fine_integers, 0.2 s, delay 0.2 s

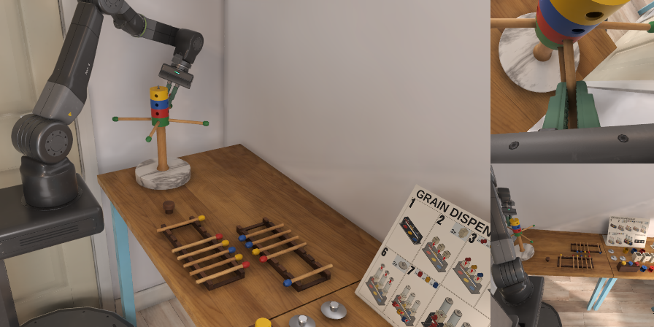R 496 173 245, -49 -14 -86, -76 56 34, 8. Camera -113 -1326 800, 48 76 -44, 85 -52 2
49579,17311,24539,12637,-22891,-1639,841

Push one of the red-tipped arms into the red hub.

49150,16829,24563,12636,-22870,-1626,0
